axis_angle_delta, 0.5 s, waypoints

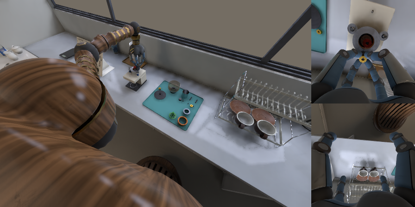R 365 -469 1303, 0 0 -100, 61 79 0, 195, tips 0 -110 179, 109 0 179, 0 109 179, -109 0 179. L 703 670 1069, -8 -1 -100, -87 49 6, 19, tips 0 19 178, 20 1 179, 0 -19 177, -18 0 178. Base. Camera 95 42 1656, 47 33 -82, 57 -82 0

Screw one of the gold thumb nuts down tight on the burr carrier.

right position: 0.0 0.0 0.0; middle: 0.0 0.0 0.0; ring: 0.0 0.0 0.0
left position: 0.0 0.1 0.0; rotation: -0.08 0.00 -1.00 54.4; gripper: 0.4; thumb: 0.0 -1.2 -0.7; index: -1.9 0.1 -1.1; middle: 0.0 1.6 -0.9; ring: 1.7 -0.1 -1.0
base: 0.0 0.0 0.0
